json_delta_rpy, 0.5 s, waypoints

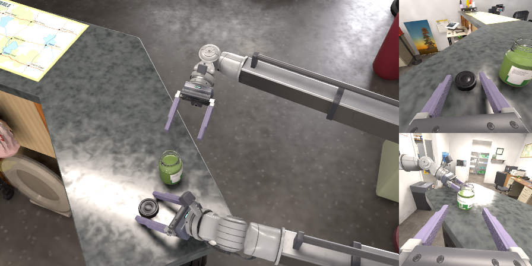R 891 -10 1145, -6 97 -23, 100 6 0, 80. L 895 203 1100, 90 -13 -42, -14 -99 0, 64. Camera 637 576 2016, 20 -55 -81, -93 -36 2

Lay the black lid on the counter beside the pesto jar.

{"right": {"position": {"x": -0.2, "y": -0.1, "z": 0.3}}, "left": {"position": {"x": -17.5, "y": 2.4, "z": 19.6}, "rotation": {"roll": -0.6, "pitch": -5.3, "yaw": 0.1}, "grip": 1.00}}
